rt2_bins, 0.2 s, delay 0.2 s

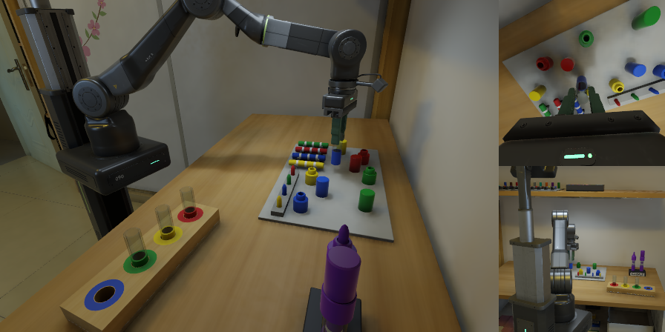R 713 276 107, 0 0 -100, 0 -100 0, 25. Base. Camera 934 -409 370, -55 71 -44, 81 59 -5

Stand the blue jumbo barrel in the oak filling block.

0 122 96 145 128 128 128 208 128 128 128
